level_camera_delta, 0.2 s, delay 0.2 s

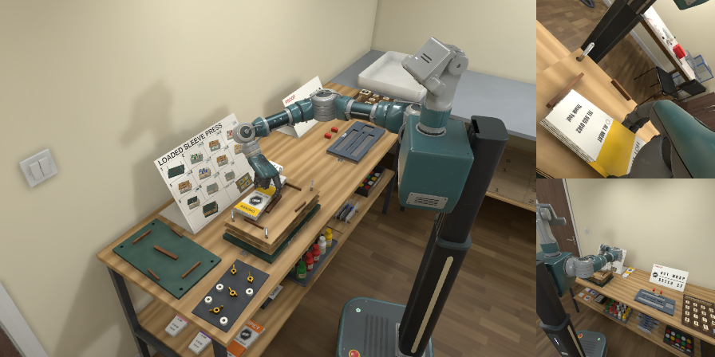R -11 931 1130, -9 99 -14, 82 -1 -57, 62, tips 15 8 125, 24 84 125, 7 87 126, -10 43 56, -22 42 51. Base. Camera 1062, 0 61 79, 100 0 0

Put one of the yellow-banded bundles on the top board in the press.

R500513500497501500485t501524497i499487499m500488498r500499500l501500500 B500500500
